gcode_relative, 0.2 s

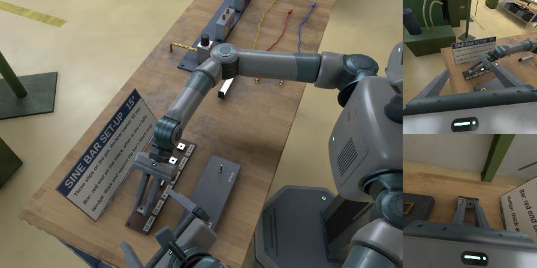R 732 191 911, 27 73 -63, 94 -35 0, 24. L 641 329 1203, 53 -60 -60, -59 -77 24, 128. Base. Camera 519 554 1834, 5 -58 -81, -100 -8 0

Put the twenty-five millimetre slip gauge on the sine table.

T1 G91 G1 X-28.8 Y-18.7 Z20.5 A0.0 B0.0 C0.0 S0.0
